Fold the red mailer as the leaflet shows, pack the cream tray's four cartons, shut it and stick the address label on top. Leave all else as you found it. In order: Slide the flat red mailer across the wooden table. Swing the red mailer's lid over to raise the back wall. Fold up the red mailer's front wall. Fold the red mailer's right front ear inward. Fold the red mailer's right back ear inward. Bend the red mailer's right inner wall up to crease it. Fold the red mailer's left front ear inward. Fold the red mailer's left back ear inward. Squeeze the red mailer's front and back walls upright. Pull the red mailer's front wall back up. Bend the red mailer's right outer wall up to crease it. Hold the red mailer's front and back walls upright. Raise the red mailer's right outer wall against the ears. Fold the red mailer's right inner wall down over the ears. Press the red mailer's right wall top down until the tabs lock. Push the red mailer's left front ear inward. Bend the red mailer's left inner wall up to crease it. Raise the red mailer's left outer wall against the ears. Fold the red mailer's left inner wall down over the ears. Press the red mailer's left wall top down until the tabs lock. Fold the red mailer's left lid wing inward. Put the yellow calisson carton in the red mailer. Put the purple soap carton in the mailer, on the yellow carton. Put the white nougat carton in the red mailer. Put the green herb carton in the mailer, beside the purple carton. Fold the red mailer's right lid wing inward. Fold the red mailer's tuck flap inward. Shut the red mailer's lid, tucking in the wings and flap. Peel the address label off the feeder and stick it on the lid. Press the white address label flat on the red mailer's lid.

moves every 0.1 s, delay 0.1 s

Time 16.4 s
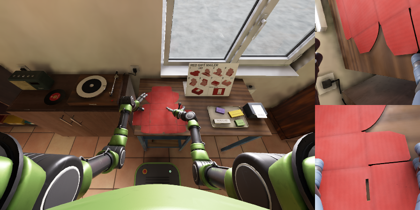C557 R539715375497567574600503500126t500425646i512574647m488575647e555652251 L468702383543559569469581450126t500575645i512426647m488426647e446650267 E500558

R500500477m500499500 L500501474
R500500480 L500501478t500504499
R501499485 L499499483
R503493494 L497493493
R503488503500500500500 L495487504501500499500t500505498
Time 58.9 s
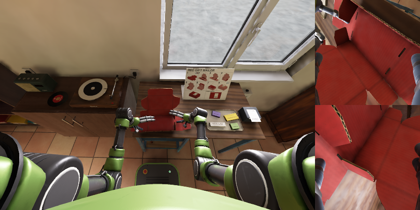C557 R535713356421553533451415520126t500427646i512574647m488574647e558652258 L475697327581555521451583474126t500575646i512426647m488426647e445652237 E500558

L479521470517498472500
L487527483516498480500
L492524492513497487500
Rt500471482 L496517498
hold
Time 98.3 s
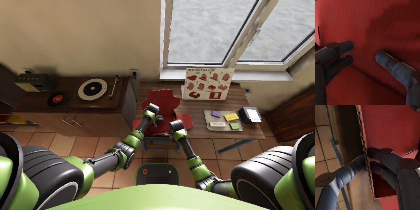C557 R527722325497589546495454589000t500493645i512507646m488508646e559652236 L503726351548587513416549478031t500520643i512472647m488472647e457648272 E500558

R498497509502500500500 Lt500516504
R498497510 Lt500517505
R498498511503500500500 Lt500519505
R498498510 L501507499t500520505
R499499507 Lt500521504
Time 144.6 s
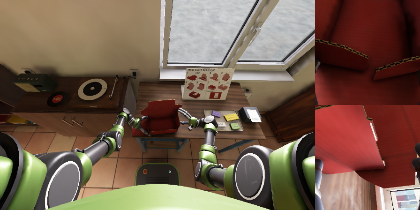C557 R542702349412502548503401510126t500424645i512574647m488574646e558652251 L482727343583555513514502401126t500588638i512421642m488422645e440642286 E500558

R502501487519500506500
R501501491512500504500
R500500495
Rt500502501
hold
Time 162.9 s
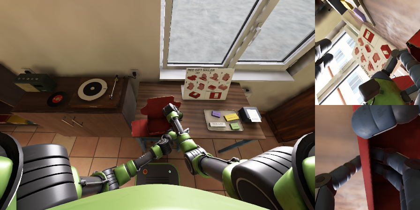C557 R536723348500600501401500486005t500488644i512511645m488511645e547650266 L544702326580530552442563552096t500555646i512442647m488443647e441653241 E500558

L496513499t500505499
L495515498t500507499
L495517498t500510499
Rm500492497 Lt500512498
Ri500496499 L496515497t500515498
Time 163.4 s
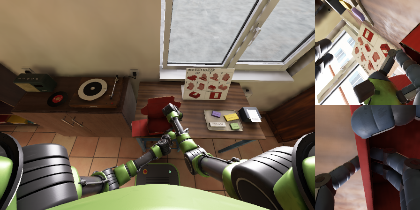C557 R537723349500600501401500486005t500488645i512510645m488510645e548650266 L543704327580529553442562553089t500549647i512442647m488443647e441653241 E500558

Lt500519497
Lt500521497
Lt500523496
Lt500525495
Lt500527494
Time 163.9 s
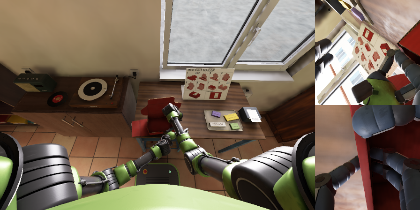C557 R536723349500600501401500486005t500488645i512511645m488510645e548650267 L543704327579529553442561554090t500549647i512442647m488443647e441653241 E500558

Lt500528494
Lt500529493
Rt500509497i500494498m500490496 L497513498t500530493
Rt500516493i500488495m500484493 L499508497t500540489i500492500m500491500
Rt500523488i500483492m500480490 L501502497t500546486i500488501m500487501
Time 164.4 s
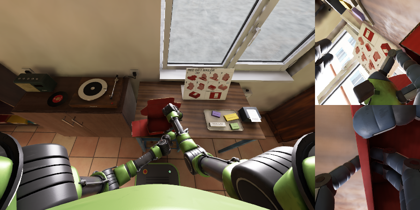C557 R536723349500600501401500486004t500489645i512510645m488510646e547650267 L544703327580529553442561554100t500555647i512439647m488438647e441653242 E500558

Rm500479489 L501495497t500543486
Ri500483491 L499491499t500537486i500490499m500491499
L493482498t500507497i500495499
L479481493498500500500t500487508
Ri500483492m500479489 L464486489497501502500t500483511
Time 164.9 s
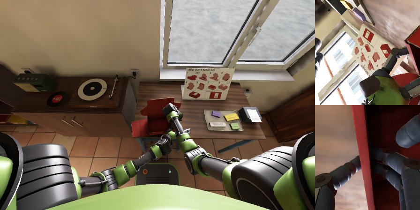C557 R536723348500600500401500486003t500489644i512510645m488510645e547650265 L541700325579531552442563551126t500589638i512427647m488427647e438652238 E500558

L453488487495501505500t500486507
L443490486492501509500
L436490486490502512500
R500500499500502500500 L431489487487501514500
R499500498500504500500 L430486488483501514500
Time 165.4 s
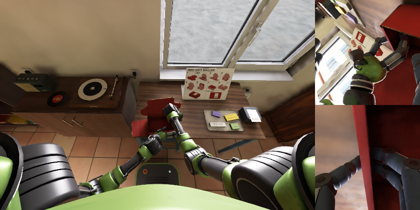C557 R536723348500600500401500486003t500489644i512510645m488510645e547650266 L520696320576546547435561545126t500575645i512427647m488427646e427650227 E500558

R499500497500505499500 L429485494477499512500
R498499497500506499500 L429485501471498509500
R498500497500506500500 L430490513465496502500
R498500497500506500500 L433496524462494494500
R498500497500506500500 L436504532464494483500
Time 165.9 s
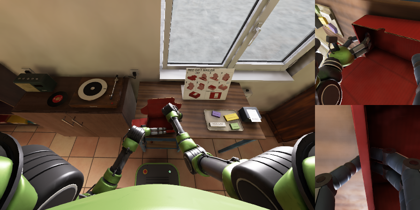C557 R536723348500600500400500493003t500489644i512510645m488510645e547650267 L492693322570566527429568518126t500575645i512427647m488427646e437650222 E500558

R498500497500506500500 L438511534470493473500
R499499497500506500500 L445516532480492467500
R499499498 L454520527491489467500
L467520520499488472500
L478519514503489479500
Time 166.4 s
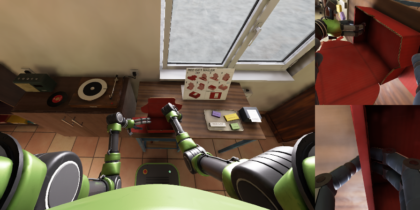C557 R535723346500600500400500500003t500489644i512510645m488510645e547650267 L472699333590538522463593491126t500575645i512426647m488427646e446653238 E500558

L487514509503491487500
hold
hold
hold
hold
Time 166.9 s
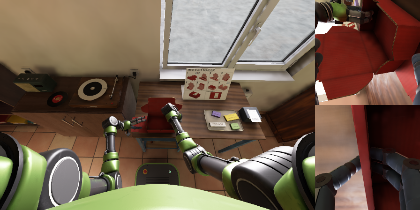C557 R535723347500600500400500500003t500489644i512510645m488510645e547649267 L469702336591530528472596491126t500575645i512426647m488427646e446653239 E500558

L502500500
L507504503
L514510506500501500500
L524515512
L532518516
L539518514501500500500
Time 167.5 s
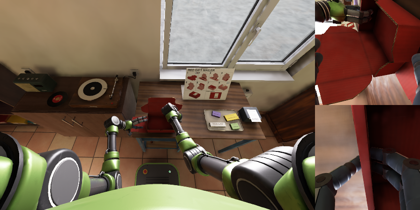C557 R535723347500600500400500500003t500489644i512510645m488510645e547649267 L475706339592529528472596491126t500575645i512426647m488427646e445653242 E500558

L542517508
L540513499
L536509491t500500501
L529506485
L522503483
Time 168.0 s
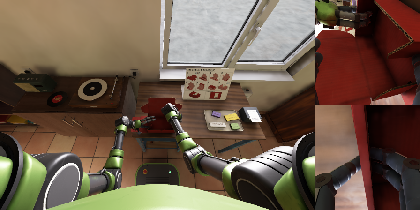C557 R535723347500600500400500500003t500489644i512510645m488510645e547649267 L489711340591529528472596492126t500576645i512426647m488427646e445653242 E500558

L514502487
hold
Lt500501499
L501500498
Lt500502498
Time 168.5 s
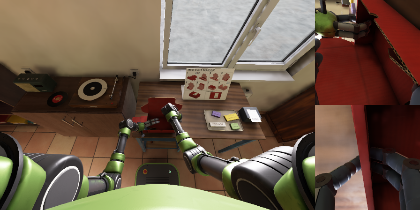C557 R535723347500600500400500500003t500489644i512510645m488510645e547649267 L493711336591530528471595492126t500573646i512426647m488427646e445653239 E500558

hold
Lt500503498
hold
Lt500503499
L499500500
L495499504501500500500t500503499
L488498510503500501500t500504499
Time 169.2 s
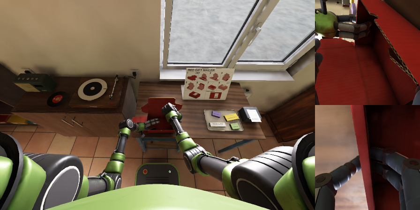C557 R535723347500600500400500500003t500489644i512510645m488510645e547649267 L493711337591529528472596492126t500574646i512426647m488427646e444653240 E500558

L477494516505500501500
L465491520505499501500
L454487520503498499500
L446484517501498498500t500499500
L440485513500497496500t500498501
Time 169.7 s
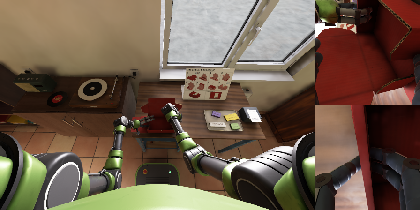C557 R535723347500600500400500500003t500489644i512510645m488510645e547649267 L480708343591528531472596496126t500578645i512426647m488427646e445653244 E500558

L437487509499496495500t500498501
L435491507498496495500
L435494506498496495500
L438499505498497496500
L442504504499497497500
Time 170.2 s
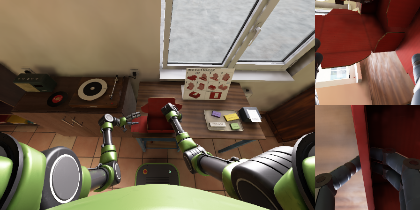C557 R535723347500600500400500500003t500489644i512510645m488510645e547649267 L455704347591522535479597493126t500576646i512426647m488427646e441652252 E500558

L451507503500498498500
L462507502
L477505501
hold
L496500500
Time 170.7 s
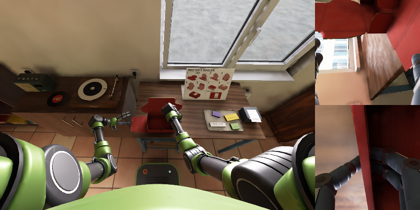C557 R535723347500600500400500500003t500489644i512510645m488510645e547649267 L440707348591520536481598493126t500576646i512426647m488427646e436651258 E500558

hold
hold
hold
L503507499
L505513499
L508515499
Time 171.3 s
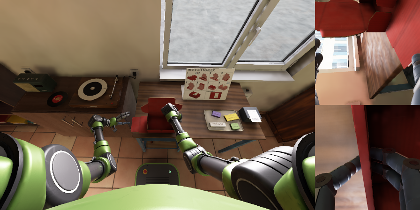C557 R535723347500600500400500500003t500489644i512510645m488510645e547649267 L441709348591521536481598493126t500576646i512426647m488427646e435651259 E500558

L510512499500499500500
L511507499
L511503498
L508501498
Lt500499500
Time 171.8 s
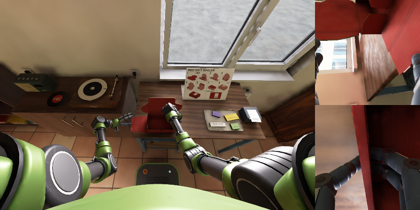C557 R535723347500600500400500500003t500489644i512510645m488510645e547649267 L444712348590521537480598492126t500576645i512426647m488427646e436651258 E500558

hold
L503500499
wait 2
L503497499
L504495499
L504492499
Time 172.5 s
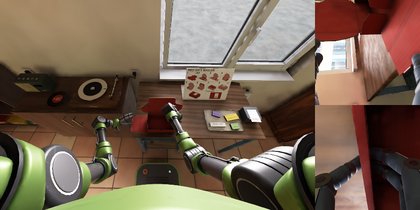C557 R536723347500600500400500500003t500489644i512510645m488510645e547650267 L444712348590522537480598492126t500576645i512426647m488427646e437651258 E500558

L504489499t500498501
L505484499
L507480499t500496502
L510477498t500495502
L514476498
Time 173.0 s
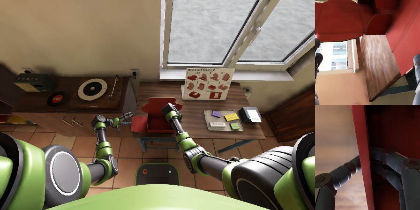C557 R536723347501600500400501500003t500489644i512509645m488509645e547650267 L446706348590522537479598492126t500578644i512426647m488427646e438652255 E500558

L517477499t500494503
L521479499t500494503
Rt500523488i500485493m500480490 L523483499
L524486499t500493503
L518491498
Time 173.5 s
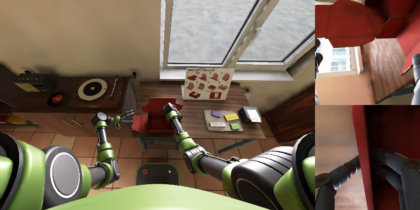C557 R536723347501600500400501500003t500489644i512509645m488509645e547650267 L451699348590523537479597492126t500574646i512426647m488427646e441652252 E500558

L511494498t500497501
L498494499t500499500
L487493499t500501499
L474499500t500502499
L467509500t500502499
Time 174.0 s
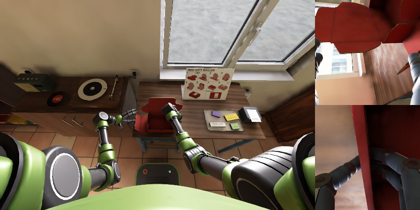C557 R535723347500600500400500500003t500489644i512509645m488509645e547649267 L452696348590522537480598492126t500572647i512426647m488427646e441652251 E500558

L468523499t500502499
L474534499
L482536499t500502499
L488533499
L494522499t500501500
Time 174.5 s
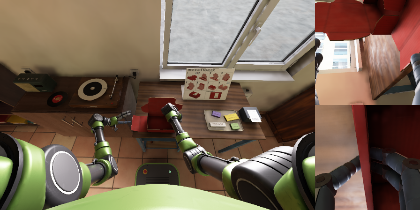C557 R535723347500600500400500500003t500489644i512510645m488509645e547649267 L441707348591520537481598492126t500575645i512426647m488427646e436651258 E500558

hold
hold
hold
hold
Rt500518492i500488495m500484493
Rt500506498i500496499m500494498
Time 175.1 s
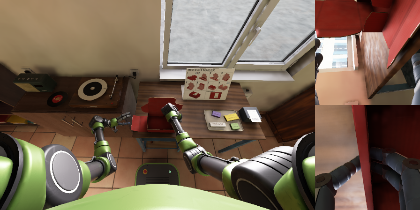C557 R535723347500600500400500500005t500488645i512510646m488510646e547649267 L441710348591521537481598492126t500575646i512426647m488427646e435651259 E500558

Rt500499500i500501500m500501500 L500499499
Rt500498500i500502500m500502500
Rt500497500i500503500m500503500
Rt500496500i500504500m500504500
Rt500486500i500514500m500514500
Rt500479500i500521500m500522500
Rt500474501i500527501m500527501
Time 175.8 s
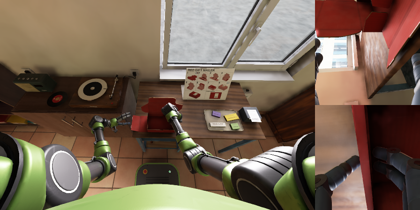C557 R535723347500600500400500500030t500475645i512522646m488522646e547649267 L440710348591521537481598492126t500575646i512426647m488427646e435651259 E500558

Rt500473501i500529501m500529501
Rt500472500i500529500m500529500
Rt500472500i500529500m500528500
Rt500477500i500522500m500523500
Rt500486500m500514500
